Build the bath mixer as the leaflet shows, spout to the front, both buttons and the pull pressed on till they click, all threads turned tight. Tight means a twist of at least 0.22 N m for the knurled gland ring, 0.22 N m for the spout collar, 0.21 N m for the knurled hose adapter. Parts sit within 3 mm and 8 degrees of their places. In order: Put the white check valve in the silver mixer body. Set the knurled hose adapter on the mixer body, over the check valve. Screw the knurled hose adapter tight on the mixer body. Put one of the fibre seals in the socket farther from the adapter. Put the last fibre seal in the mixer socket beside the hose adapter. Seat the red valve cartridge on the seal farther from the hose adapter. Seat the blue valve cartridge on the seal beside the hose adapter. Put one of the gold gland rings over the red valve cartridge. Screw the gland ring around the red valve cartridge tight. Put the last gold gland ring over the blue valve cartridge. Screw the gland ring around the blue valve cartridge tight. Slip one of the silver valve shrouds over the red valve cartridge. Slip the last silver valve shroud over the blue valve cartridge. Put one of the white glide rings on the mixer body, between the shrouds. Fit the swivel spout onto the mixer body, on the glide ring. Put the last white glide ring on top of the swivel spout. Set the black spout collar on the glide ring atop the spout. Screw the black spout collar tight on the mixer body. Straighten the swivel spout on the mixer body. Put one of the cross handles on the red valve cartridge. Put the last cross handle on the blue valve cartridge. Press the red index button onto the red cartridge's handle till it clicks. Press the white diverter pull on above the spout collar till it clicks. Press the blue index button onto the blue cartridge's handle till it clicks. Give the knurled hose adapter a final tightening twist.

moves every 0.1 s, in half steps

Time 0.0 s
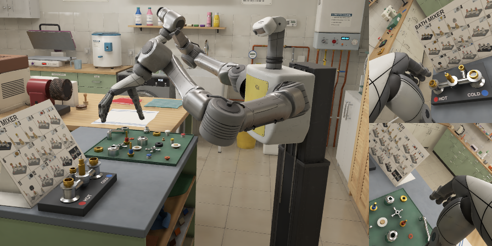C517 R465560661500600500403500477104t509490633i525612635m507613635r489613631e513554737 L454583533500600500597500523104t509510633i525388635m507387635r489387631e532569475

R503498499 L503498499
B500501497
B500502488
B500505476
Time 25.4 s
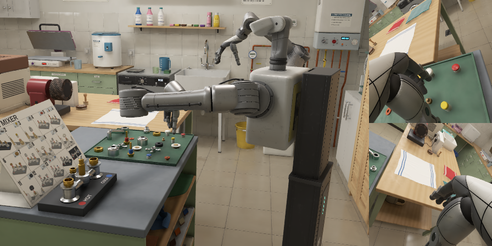C517 R558561730500600499414500551104t509490633i525612635m507613635r489613631e653553736 L489634666500600500525500403083t510503635i522394636m504412634r489456571e460578559

Lm503475502
Lm502490500
hold
L500488496500504500500
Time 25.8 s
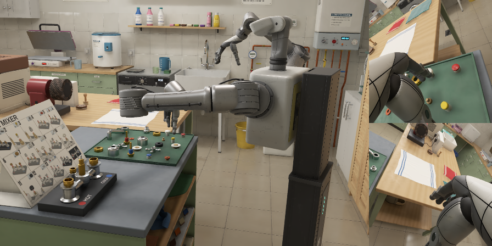C517 R558561730500600499414500551104t509490633i525612635m507613635r489613631e653553736 L489634666500600500525500403104t509510633i525390636m507388636r489456571e460578559

L502470497500510500500
L501478498500522500500t501494501i500501500m500503500
L503512499500538500500t501491501i500505500m500507500
L501526498500538500500t502489501i501507500m500510500
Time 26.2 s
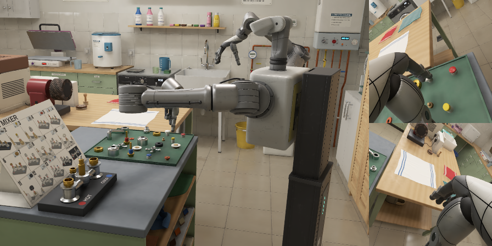C517 R558561730500600499414500551104t509490633i525612635m507613635r489613631e653553736 L490631666500600500513500401099t509507634i525393636m507389636r489456571e459574558

L499516497t502490500i501504499m500510500
L499502497502504501500t502490500i500503498m500510500
Lt502491500i500504499m500510500
Lt502490500i500507499m500511500
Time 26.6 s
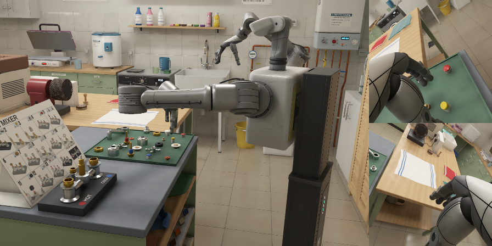C517 R558561730500600499414500551104t509490633i525612635m507613635r489613631e653553736 L489634666500600500500500400073t512492634i525401636m507404636r489456571e459575557

L501498498t502490500i500509500m500511500
Lt502491500i500510500m500511500
Lt501491500i500511500m500511500
Lt501491500i500511500m500511500
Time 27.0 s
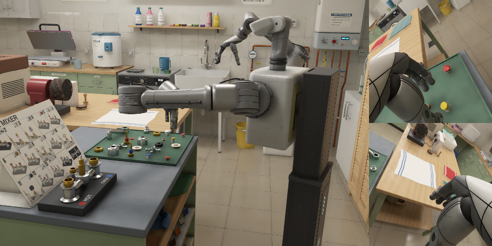C517 R558561730500600499414501551104t509490633i525612635m507613635r489613631e653553736 L489634666500600500500500400051t513481634i525412636m507417636r489456571e459575557

Lt501491500i500511500
Lt501493500i500511500m500505500
Lt500497500i500505500m500504500
Lt500501500i500502500m500501500
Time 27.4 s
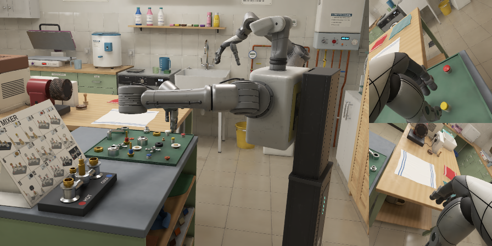C517 R558561730500600499414500551104t509490633i525612635m507613635r489613631e653553736 L490634666500600500500500400028t515471634i525426636m507427636r489456571e459575557

L501506498t500496499i500502499m500503499r500500499
L502526497t500498500i500503500m500501500r500501500
L502542497t500497499m500502499r500500499
L499544497499500497500t500494499i500504500m500504499r500500497
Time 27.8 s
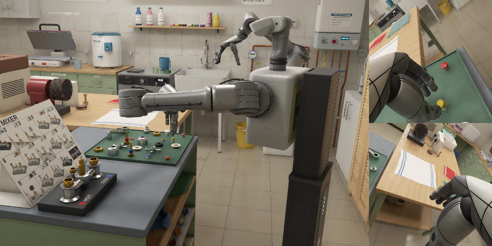C517 R558561730500600499414500551104t509490633i525612635m507613635r489613631e653553736 L490639666500600500500500400024t515469634i525429636m507429635r489457571e459579558

L501538498t500501500i500501500m500499500r500500501
L502528497i500499500m500498501r500500501
L502518497r500500502
hold
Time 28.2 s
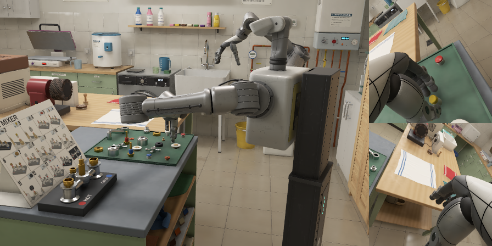C517 R558561730500600499414500551104t509490633i525612635m507613635r489613631e653553736 L490646666501600500500500400025t515470634i525429636m507429635r489457571e460584558

hold
Li500501500m500502500
Lt501496501i500505500m500505500
Li500505500m500506500
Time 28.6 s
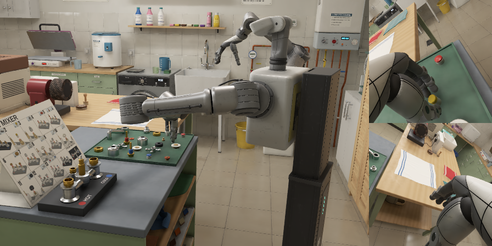C517 R558561730500600499414500551104t509490633i525612635m507613635r489613631e653553736 L490646666501600500500500400020t515468634i526432636m507432636r489457571e460584558

Lt501495500i500506500m500506500
Lt501494500i500506500m500506500
Lt501494500i500506500m500506500
Lt500497500i500506500m500503500
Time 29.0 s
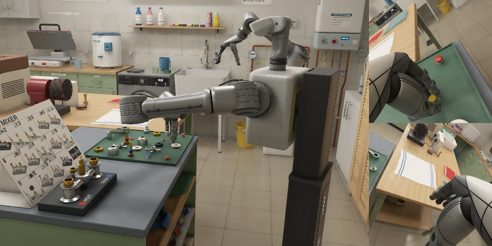C517 R558561730500600499414500551104t509490633i525612635m507613635r489613631e653553736 L490646666501600500500500400010t516464635i526438636m507438636r489457571e460584558

Lt500500499m500500499
Lt501493498i499502499m500504498r500500499
Lt501489497i499502498m500506498r500500497
Lt501490498m500505499
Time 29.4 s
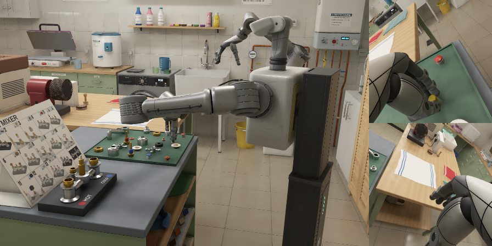C517 R558561730500600499414500551104t509490633i525612635m507613635r489613631e653553736 L490646666501600500500500400008t516463635i526439636m507438636r489457569e460584558

Lt501492498m499504498r500500497
Lt501493498m499505498r500500497
Lr500500497
hold
Lt501493498r500499498
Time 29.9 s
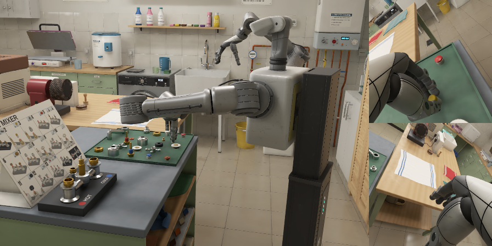C517 R558561730500600499414500551104t509490633i525612635m507613635r489613631e653553736 L490646666501600500500500400008t516463635i526439635m507438636r489456565e460584558

hold
hold
L501498498t501492498i499503499r500499498
Lt501492498
Lt501492498
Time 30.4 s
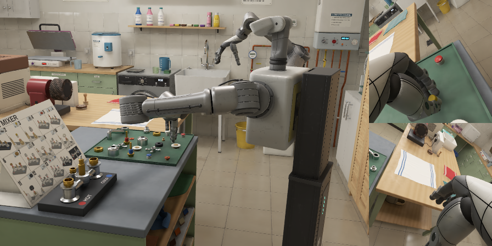C517 R558561730500600499414500551104t509490633i525612635m507613635r489613631e653553736 L490646667501600500500500400008t516463635i525439635m507438636r489455563e460584558

Lt500492498
Lt500492498m500505497
L501492498e498486503
L501480498t500492498e497476505
L501470498t500492498m500505498e497478501
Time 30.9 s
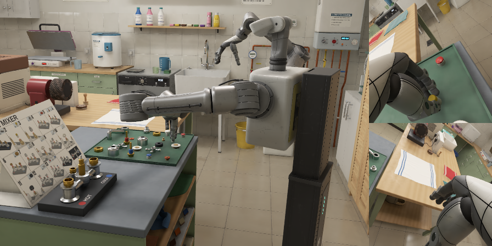C517 R558561730500600499414501551104t509490633i525612635m507613635r489613631e653553736 L490645667501600500500500400008t516463635i525439635m507438636r489455563e460581558

L500466496t500492497e497476501
L499470497t500492497e498478503
Lt500492498
L501494498t500492498
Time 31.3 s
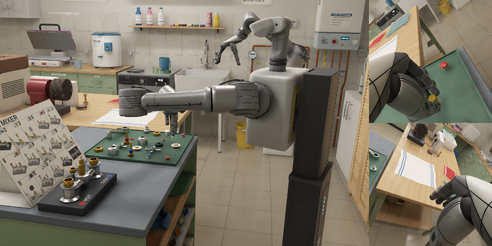C517 R558561730500600499414500551104t509490633i525612635m507613635r489613631e653553736 L490639667501600500500500400008t516463634i525439635m507438636r489455563e459577558

Lt500492498
Lt500492498
L502488497t500492498
L500460496t500492498
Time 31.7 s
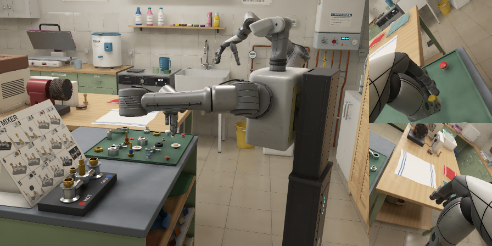C517 R558561730500600499414500551104t509490633i525612635m507613635r489613631e653553736 L490639667501600500500500400008t516463634i525439635m507438636r489455563e459577558

L489438491500502500500t500492498
L466430479500506500500t500492498
L442440465500508500500t500492498
L421464452500510500500t500491498i500504499r500499499
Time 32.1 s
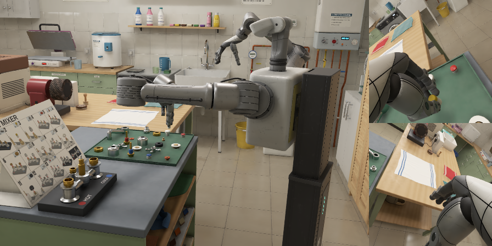C517 R558561730500600499414500551104t509490633i525612635m507613635r489613631e653553736 L483626663501600500496500400008t516463635i525439635m507438636r489455563e459566552

L408486447502512501500t500490497m499506498
L405498445500514500500t500490497r500499499
L406500443500514500500t500490497r500500499
L409498442499514502500t500491497m500507497e505486461
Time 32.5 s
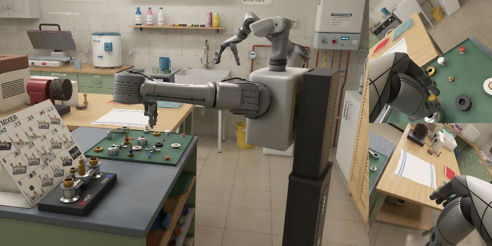C517 R558561730500600499414500551104t509490633i525612635m507613635r489613631e653553736 L465624653501600500488500401007t516462634i526439635m506438636r489454561e459561539

L409498438499514502500t499491498r500500499
L414496434499514502500t499491498
L417498429500514500500t499491497
L420498424500514500500t500490497m500506497
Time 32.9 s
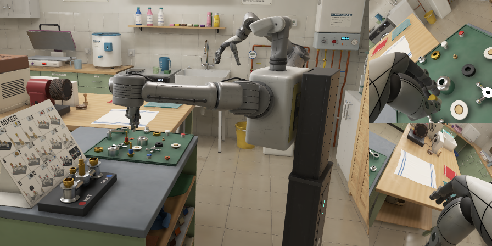C517 R558561730500600499414500551104t509490633i525612635m507613635r489613631e653553736 L443624638500600501476501403007t516462635i526440635m507438636r489454560e460562531

L425500419499514502500t500490497
L430500415499514502500t499491497e506506475
L436498412499516502500t499491497
L440496410500516500500t499491497
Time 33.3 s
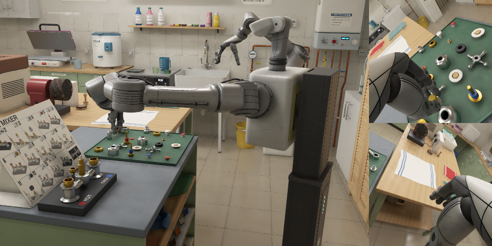C517 R558561730500600499414500551104t509490633i525612635m507613635r489613631e653553736 L428624621500600501466501406008t516463634i526440635m507438636r489454560e462564524

L446500404498514499500t499491497
L450500402497514501500t499491497e508504479
L456500399497514501500t499491497e507500481
L462498397499514502500t499491498e505504480
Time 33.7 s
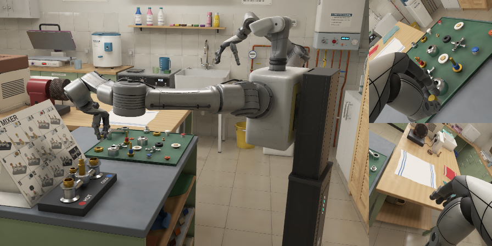C517 R558561730500600499414500551104t509490633i525612635m507613635r489613631e653553736 L416624600500600501456501410008t516463634i526440635m507438636r489454560e464565518

L468498394500514500500t499491498e505506480
L474500393498514499500t500490497e506500483
L480498394497514501500t500490497
L484500392497514501500t500490497
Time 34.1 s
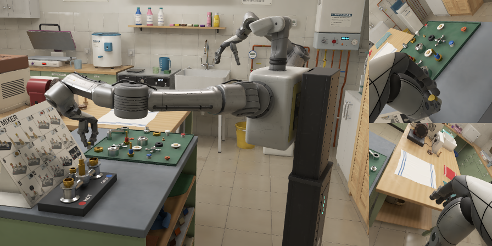C517 R558561730500600499414500551104t509490633i525612635m507613635r489613631e653553736 L410624577500600501447501415007t516462634i526440635m507438636r489454560e466565511

L487500390497514501500t500491497
L487500390497514501500t500491497
L489500395498512499500t500491497
L490502408498510499500t500491498e501502498
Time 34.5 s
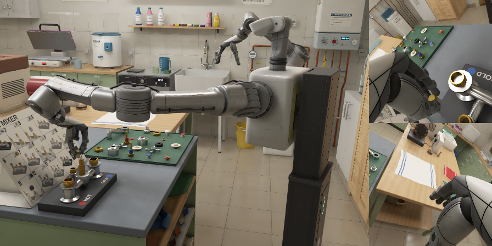C517 R558561730500600499414500551104t509490633i525612635m507613635r489613631e653553736 L407624554500600502439501421007t516463634i526440635m507438636r489454560e468566506

L492506428497508501500t500491498e495500504
L497512463497506501500t500491498
L501518491t500490497
L502516501t500490497
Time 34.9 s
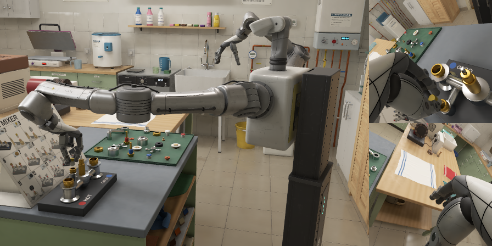C517 R558561730500600499414500551104t509490633i525612635m507613635r489613631e653553736 L405626544500600501435501424008t516463635i526440635m507438636r489454560e468566506

L502510501t500490497
L503504499t500491497
Lt500491497
Lt500491497
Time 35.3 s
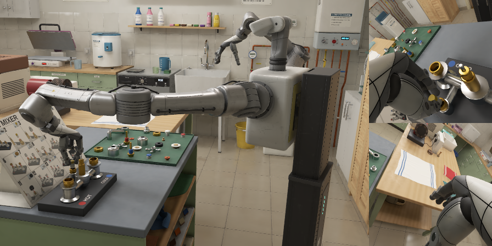C517 R558561730500600499414500551104t509490633i525612635m507613635r489613631e653553736 L405628545500600501435501424007t516463634i526440635m507438636r489454560e468567506

Lt500491497
Lt500491498
Lt500491498
L503498502t500491498
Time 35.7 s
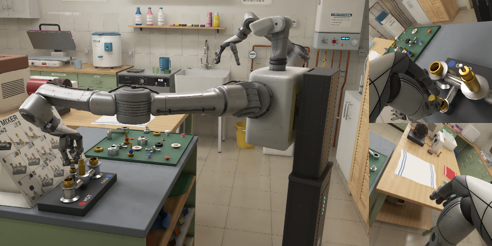C517 R558561730500600499414501551104t509490633i525612635m507613635r489613631e653553736 L405628545500600501435500424008t516463635i526440635m507438636r489454560e468567506

Lt500490497
Lt500490497
Lt500490497
Lt500491497
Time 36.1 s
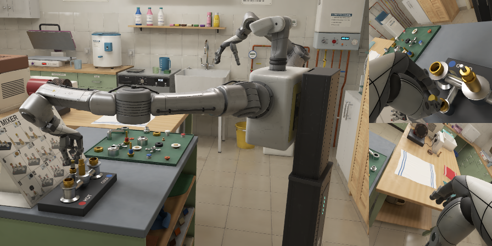C517 R558561730500600499414500551104t509490633i525612635m507613635r489613631e653553736 L405628545500600501435500424007t516462635i526440635m507438636r489454560e468567506

Lt500491497
L504500498t500491497
L502504497t500491498
L502506497t500491498
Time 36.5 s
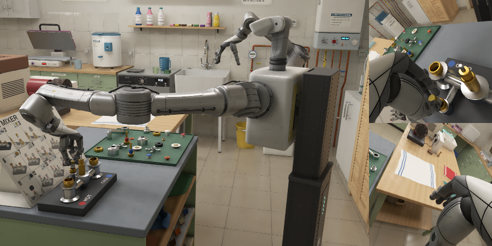C517 R558561730500600499414500551104t509490633i525612635m507613635r489613631e653553736 L405629545500600501435500424007t516463634i526440635m507438636r489454560e468567506

L503506499t500491497
L503504499t500490497
Lt500491497
Lt500491498
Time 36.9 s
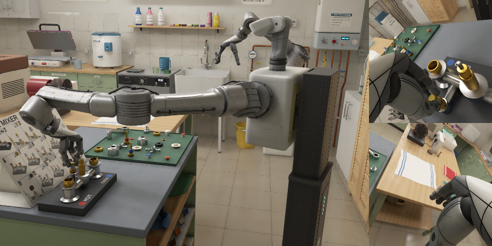C517 R558561730500600499414500551104t509490633i525612635m507613635r489613631e653553736 L405630544500600501435500424007t516463634i526440635m507438636r489454560e468568506

Lt500491498
Lt500491497
L503502499t500490497
L503506499t500491497
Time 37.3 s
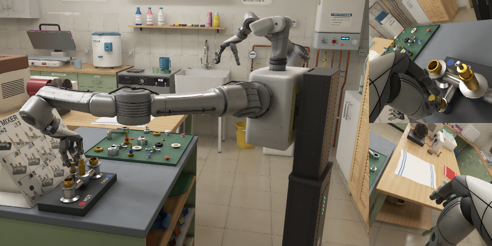C517 R558561730500600499414500551104t509490633i525612635m507613635r489613631e653553736 L405630544500600501435500424007t516463635i526440635m507438636r489454560e468568506

L503508499t500491497
L502506501t500492498i499503499
L503504499t500497499i499501499m500502499
L503500499t500500501i500499500m500499500
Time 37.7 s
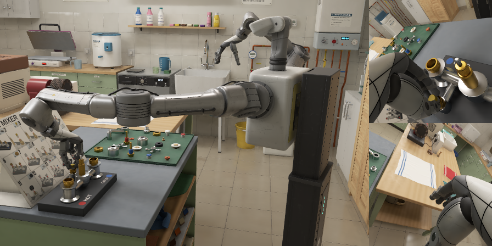C517 R558561730500600499414500551104t509490633i525612635m507613635r489613631e653553736 L405632545500600501435500424008t516463635i526440635m507438636r489454560e468569506

Lt500501500
Li500499500m500499500
Lt500501499i500499500m500499500
Lt500502500i500497500m500498500
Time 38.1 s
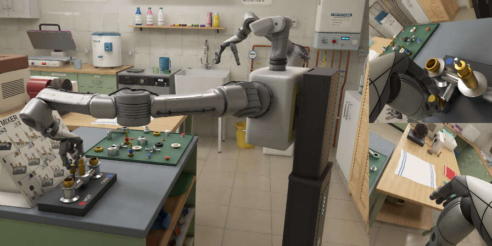C517 R558561730500600499414500551104t509490633i525612635m507613635r489613631e653553736 L405632544500600501435500424011t516465635i526438635m507436636r489454560e468569506

Lt499505500i500492500m500493500r500501502
Lt499506500i500491500m500492499r500501505
Lt499504499i500494500m500495499r500503507
Lt500501500r500502507
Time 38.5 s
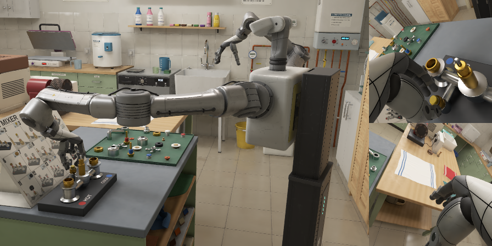C517 R558561730500600499414500551104t509490633i525612635m507613635r489613631e653553736 L405632545500600501435500424025t515470634i526429635m507429635r489456565e468569506

Lr500501505
Lr500500503
Lr500500502
hold
hold
